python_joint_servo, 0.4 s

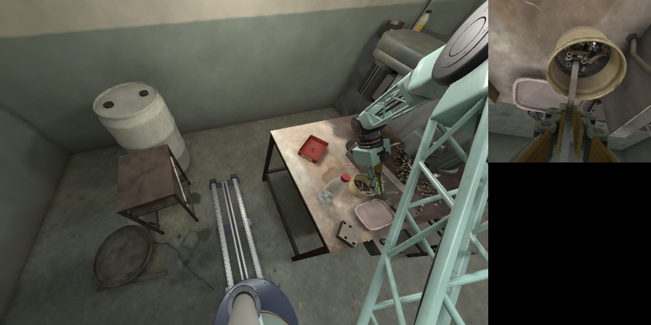R joints -48 59 88 -43 61 155, 702 452 124, 27 -59 -76, 95 30 11, 11. Torso joints 143. Base. Camera -3 279 841, 14 55 -83, 97 -24 0
arm.servo_j([-0.845, 1.025, 1.539, -0.756, 1.058, 2.697])
arm.gripper.move(0.011)
torso.move(0.143)
base.move(0.000, 0.000, 0.000)

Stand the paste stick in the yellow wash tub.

arm.servo_j([-0.845, 1.029, 1.539, -0.756, 1.051, 2.697])
arm.gripper.move(0.000)
